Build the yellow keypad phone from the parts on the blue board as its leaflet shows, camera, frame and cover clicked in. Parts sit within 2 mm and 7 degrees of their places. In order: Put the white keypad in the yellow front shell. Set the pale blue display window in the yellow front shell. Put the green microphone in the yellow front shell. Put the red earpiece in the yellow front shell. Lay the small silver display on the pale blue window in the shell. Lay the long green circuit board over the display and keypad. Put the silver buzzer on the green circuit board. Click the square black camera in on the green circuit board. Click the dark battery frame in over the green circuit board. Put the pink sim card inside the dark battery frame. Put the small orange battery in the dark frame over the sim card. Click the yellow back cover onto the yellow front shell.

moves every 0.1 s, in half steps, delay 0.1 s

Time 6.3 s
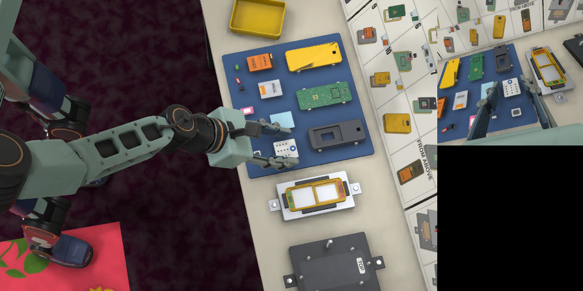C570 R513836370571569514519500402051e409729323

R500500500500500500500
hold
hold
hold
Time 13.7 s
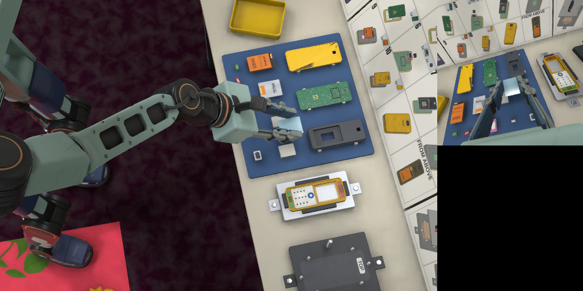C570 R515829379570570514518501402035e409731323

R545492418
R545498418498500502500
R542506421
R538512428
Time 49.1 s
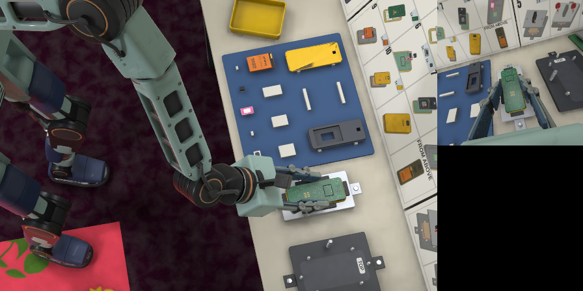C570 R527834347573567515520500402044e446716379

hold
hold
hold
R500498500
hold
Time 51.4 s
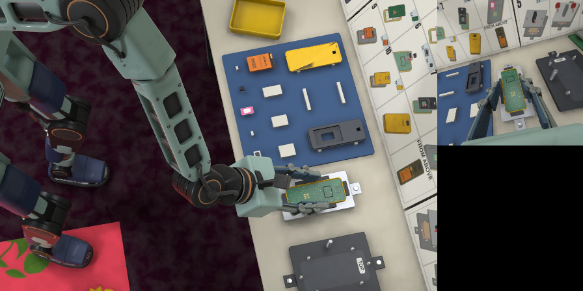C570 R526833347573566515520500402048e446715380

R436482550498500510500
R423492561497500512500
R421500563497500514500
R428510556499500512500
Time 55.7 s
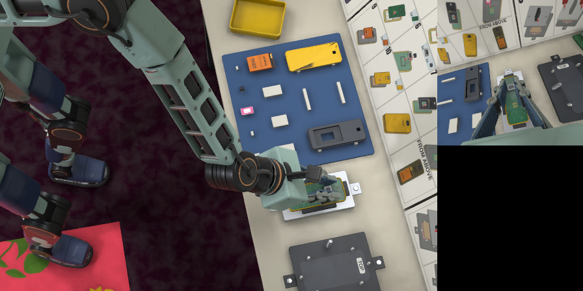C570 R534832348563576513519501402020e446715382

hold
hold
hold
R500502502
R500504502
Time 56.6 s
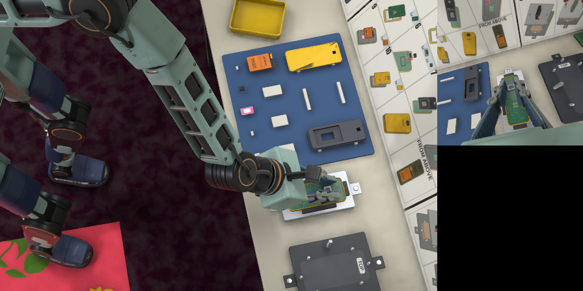C570 R534834348564576513519500402020e447715382

hold
hold
R502498500
R502496500
R500498500
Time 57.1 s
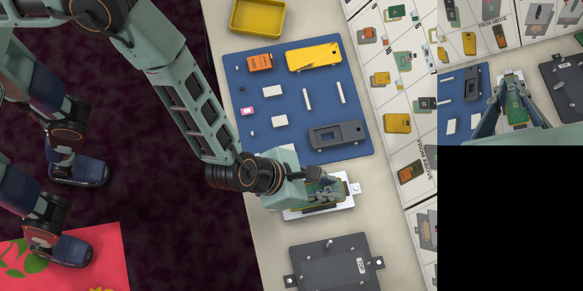C570 R534834348564576513519501402020e447716382

R500502500
hold
hold
hold
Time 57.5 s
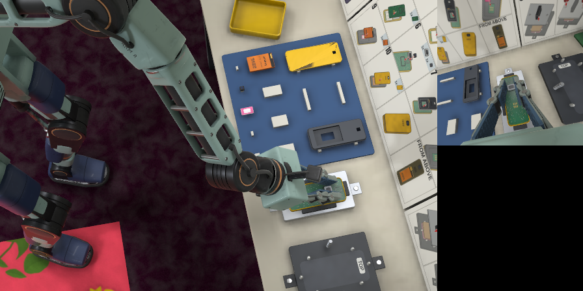C570 R534834348564576513519500402020e447716382

R500500500500498500505
hold
hold
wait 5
R494484507500500500495
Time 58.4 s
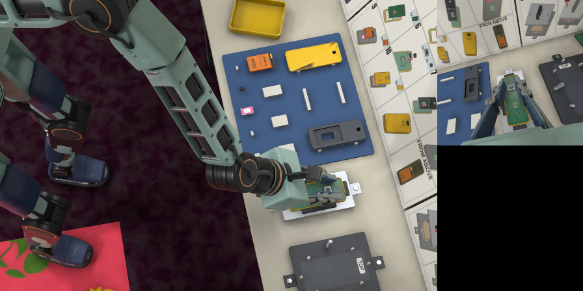C570 R534834348563576513520500402025e447716381

R488470518500500502500
R470464543499500504500
R453468566499500506500
R444476580498500508500
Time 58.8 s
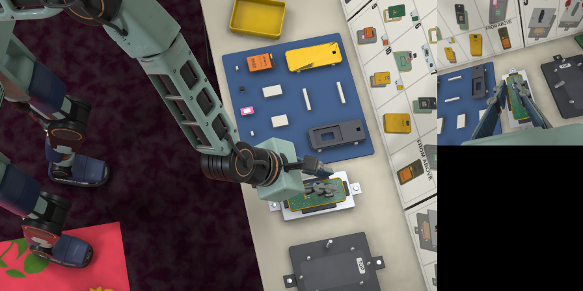C570 R531829353563577513520500402020e445709385

R440486587498500510500
R438494589500500510500
R438498589500500508500
R438502589498500508500
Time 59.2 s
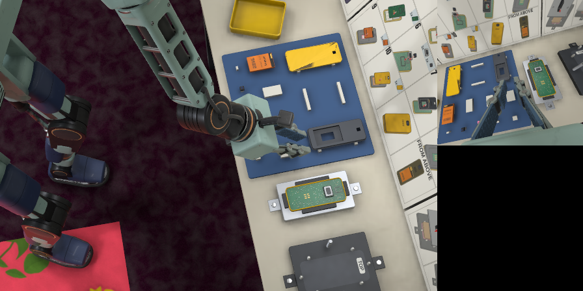C570 R520825368559580512519500402020e439697397

R438506587498498510500
R438512589500498510500
R441516585500500510500
R449522575498500508500
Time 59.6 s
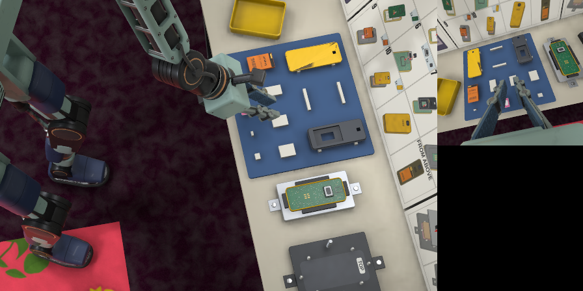C570 R505826390553584511520500402020e433690409

R456528562499498506500
R468528542
R483524523499500504500
R494514511
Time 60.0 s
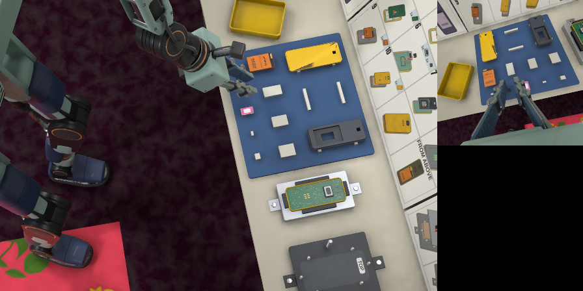C570 R495831403550586510520500402020e432691420

R499506504
hold
hold
hold
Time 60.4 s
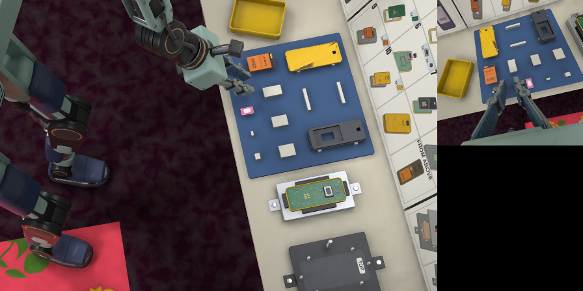C570 R494833404549587510520500402020e432692421

R500508502502500498500
R498514502
R498516502
R500512502500502500500
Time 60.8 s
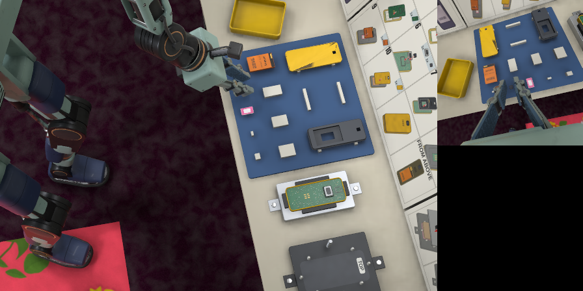C570 R494835404549586510520501402020e433694422

hold
R500502500
hold
R500500500500500500488
hold
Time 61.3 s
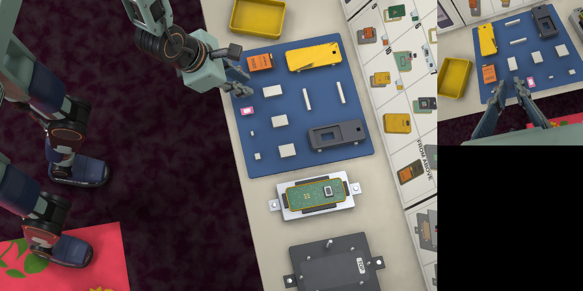C570 R494836405549586510519501402020e434695423

hold
hold
hold
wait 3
R502486498
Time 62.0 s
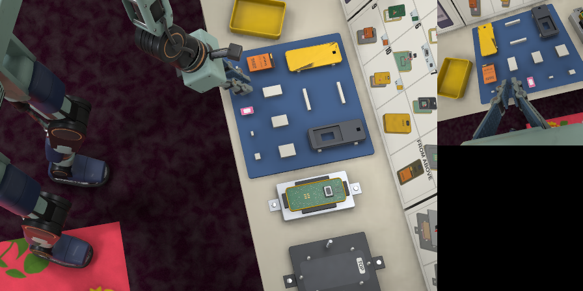C570 R494836405549586510519501402008e434695423

R506472493
R520462476
R536458457
R550466437
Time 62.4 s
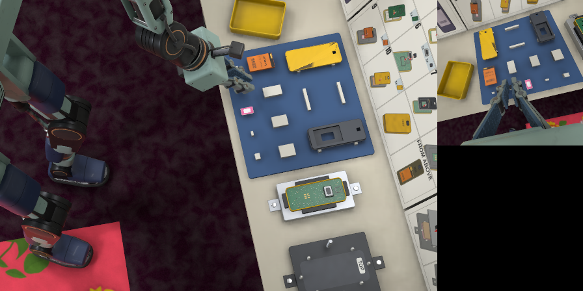C570 R496831403550586510519500402008e432691419

R559474427
R566482420e515510430
R566488420
R564494422
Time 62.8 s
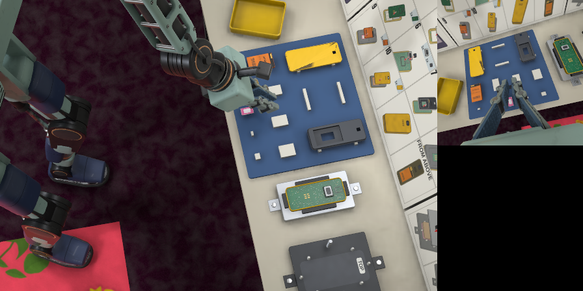C570 R508825388549586510519501402008e433689403

R564496422
R564500422
R564504422
R564508422
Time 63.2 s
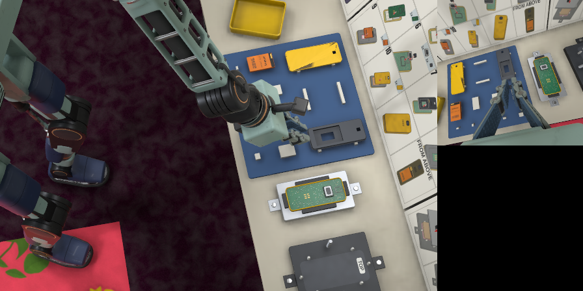C570 R520824373549587511519501402008e439697395

R563512426
R555518434
R544522448
R530522464
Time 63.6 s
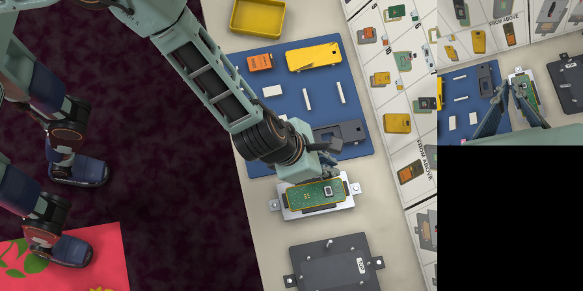C570 R535827355548587511520502402008e446711388

R519520480
R510516492
R504512499
R502506502
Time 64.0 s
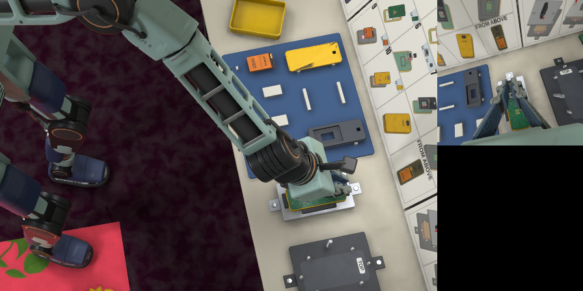C570 R540832349549587511519501402008e448719385

R500504502
R500502500
R500502500
hold
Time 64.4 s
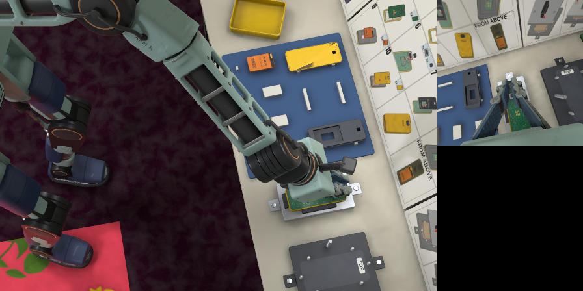C570 R540833350549586511519501402008e449719384

hold
hold
R498504500
R498508502
R498508502
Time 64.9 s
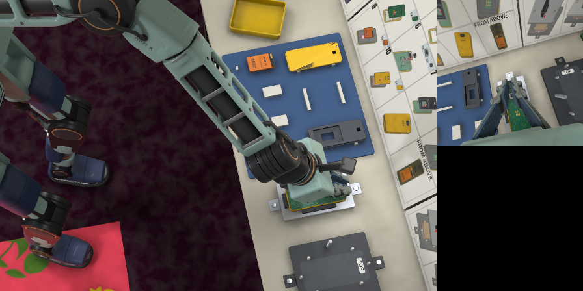C570 R540833350549586511519501402008e449720384

hold
hold
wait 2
R500508500
R500512500
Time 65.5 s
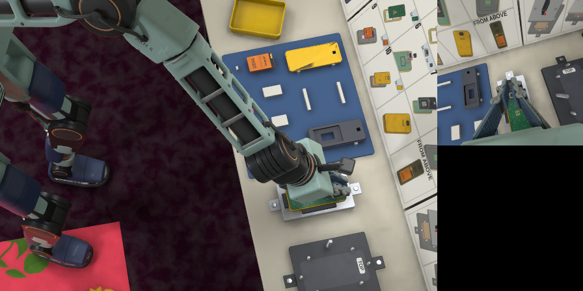C570 R539834350549586511519501402008e449720384

R500506500
R500500500500500500505
hold
hold
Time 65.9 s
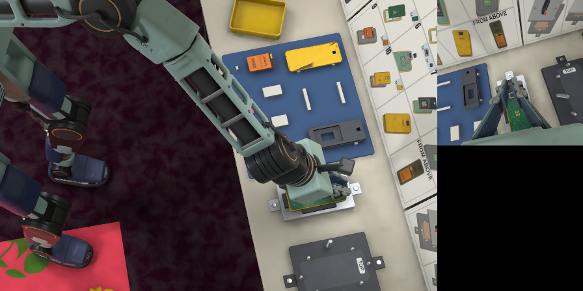C570 R539835350550586511519501402014e449720384

hold
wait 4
R500490500
R500482500500498502486
R502486500
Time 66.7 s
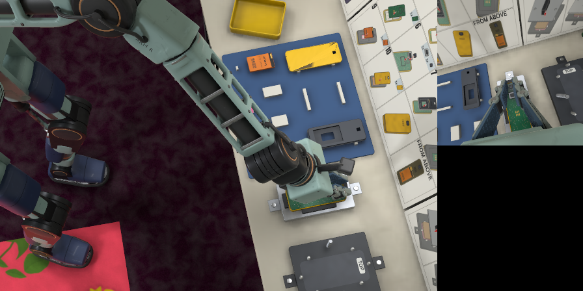C570 R539834350550586511519501402014e449720384

R504496501
hold
hold
R500506500
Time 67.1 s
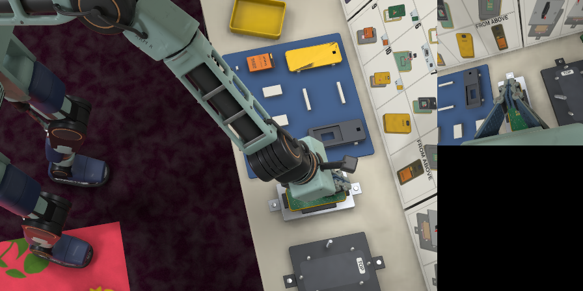C570 R540832350549587511520501402000e449719385

R500514500
R500520500
R500518500
R500524500
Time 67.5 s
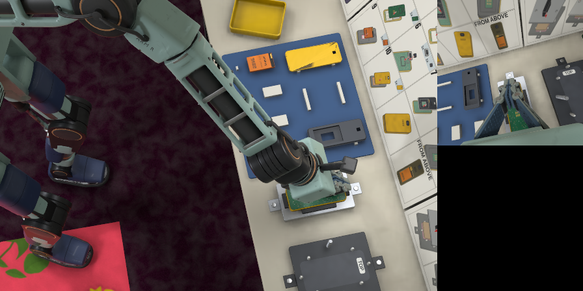C570 R540834350549587511520501402000e449720384

R500532500
R500536500
R500542500
R500544500
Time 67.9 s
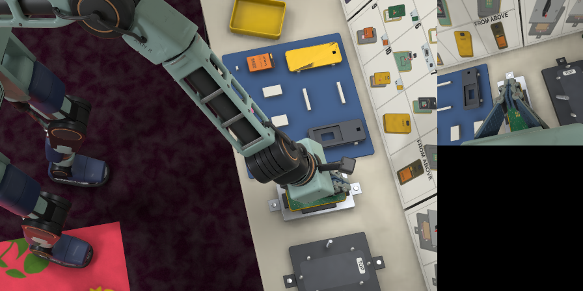C570 R540834350550586511520501402000e449721384

R500540500
R500528500
R500512500
R500498500
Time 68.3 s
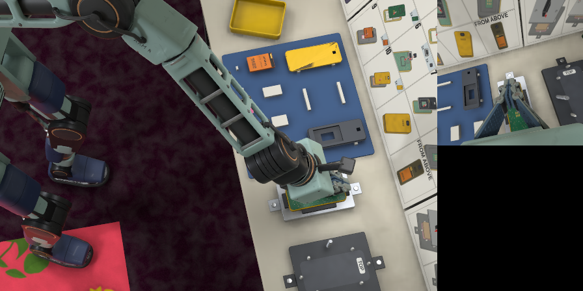C570 R540834350550586511520501402000e449721384

R500488500500500500510
R500486500500500500508
R498492500
hold
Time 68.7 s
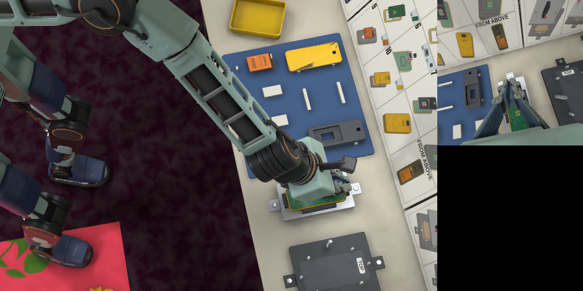C570 R540833350549586511520501402003e449719385

hold
R500504500
R500510500
R500512500
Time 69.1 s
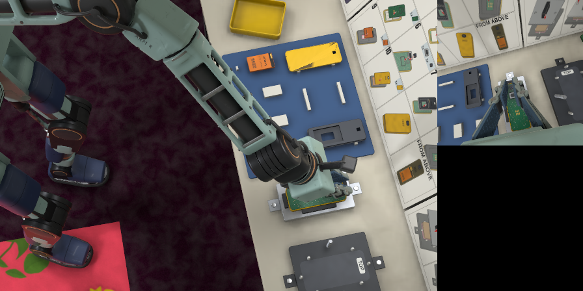C570 R540832350549587511520501402014e449719385

R500512500
hold
hold
hold
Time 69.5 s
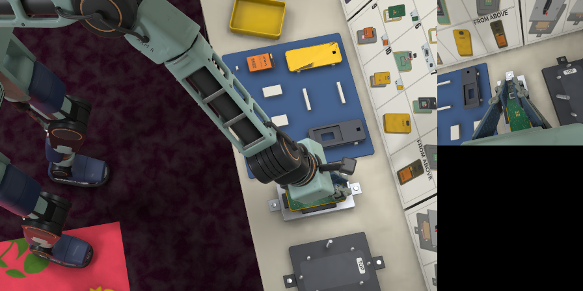C570 R540835350549587511520501402014e449721384

R500500500500500500494
hold
hold
hold
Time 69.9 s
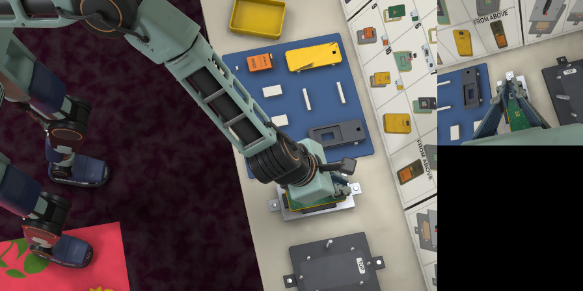C570 R540835350549587511520501402009e449721384

hold
R500498500
R500496500
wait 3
R500504500
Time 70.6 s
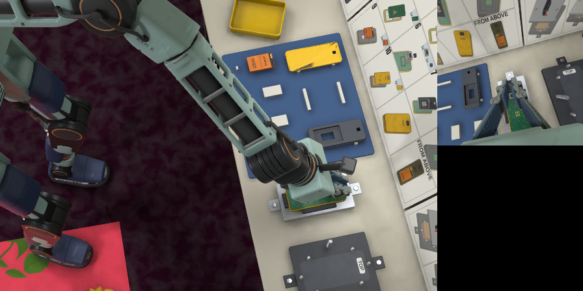C570 R540834350549587511520501402009e449720384

R500504500500500500505
R500504500
hold
hold
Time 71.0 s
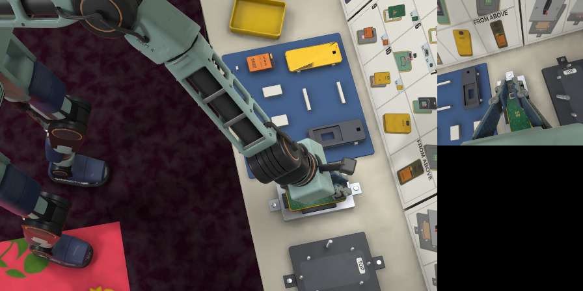C570 R540835350549587511520501402014e449721384

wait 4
R500486502500500498540
R498474508501500496540
R499470533503500488540
R499478561504500480535
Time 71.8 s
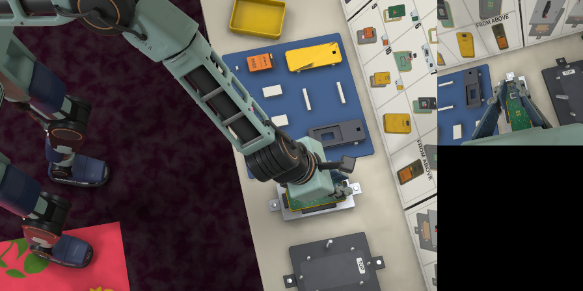C570 R540832351550586511520501402024e448718384

R498490577503502476500
R495498581504500474500e486468499
R495508581505500477500
R496514573505500479500
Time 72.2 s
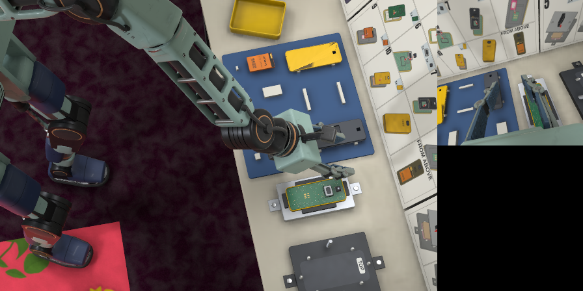C570 R539829366564576513519500402059e444708384

R498518555504500482500
R499518531503500488500
R499516514501500494500
hold
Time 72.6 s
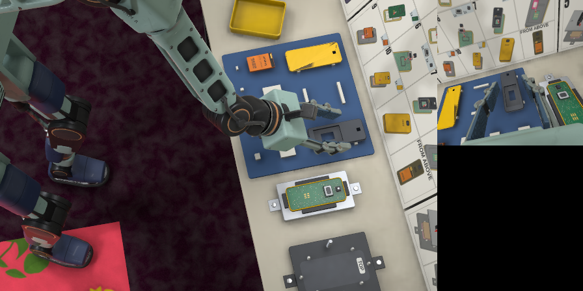C570 R538832377573567514519500402059e446711391

hold
hold
R502506500500500498500
R503512503
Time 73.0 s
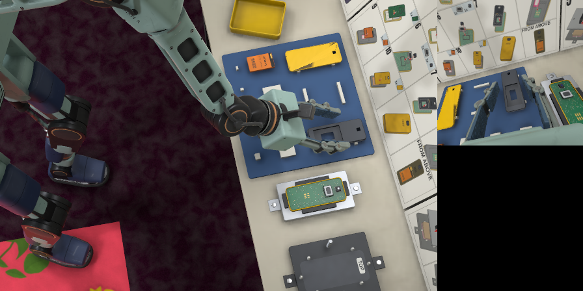C570 R538833378574566514519500402059e447712392

R502514502
R502510500
R500506500
hold
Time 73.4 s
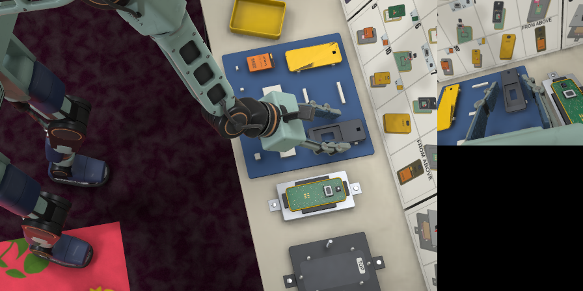C570 R539836378574565514519500402059e448714392

hold
R500500500500500500479
hold
hold
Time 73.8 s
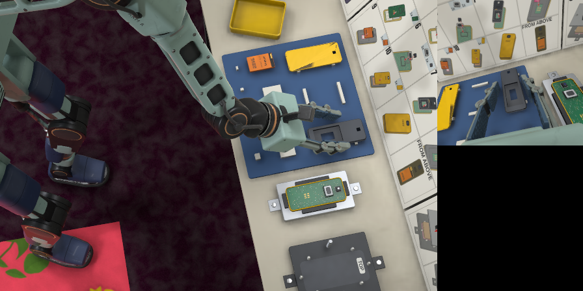C570 R539836378575565514519500402056e448715392

hold
hold
hold
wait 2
R498486498
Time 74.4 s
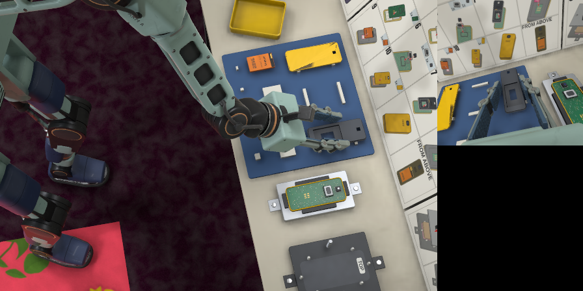C570 R539836378575565514519500402046e448715392

R496470489
R486462462
R473464435
R466476413502498500500
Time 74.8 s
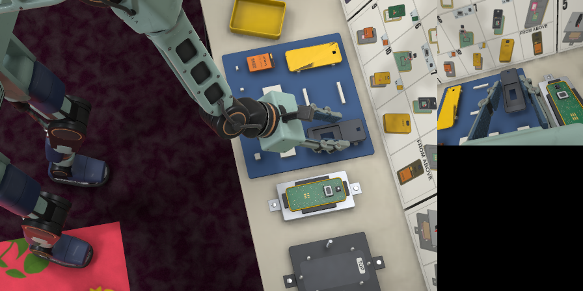C570 R537831375574565514519500402046e446710390

R465490406
R467502409
R469510424e491512445
R481516447e496514462
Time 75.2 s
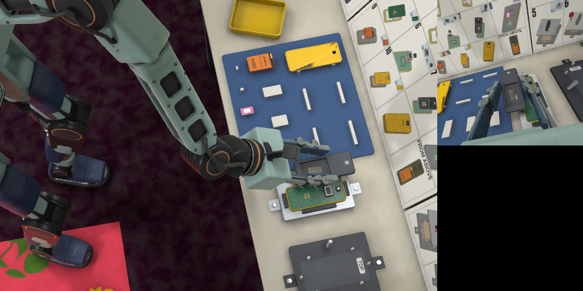C570 R531828358574565515519501402046e443708378

R488518469
R495516487
R499510496
R500508498
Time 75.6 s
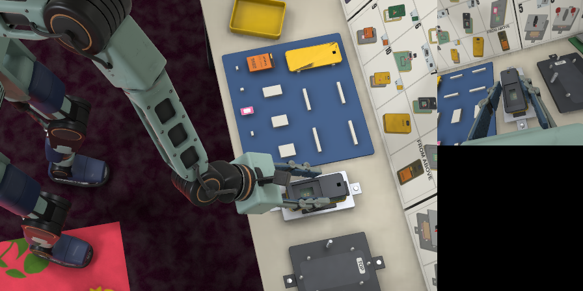C570 R527831348574565515520501402046e443712373

R500506500
hold
hold
hold
R500506498
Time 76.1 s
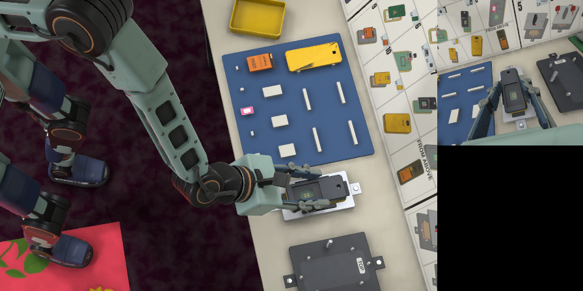C570 R527833347574565515519501402046e443712372

R501512496
R501516496
R500516500498498502500
R500522500497500503500
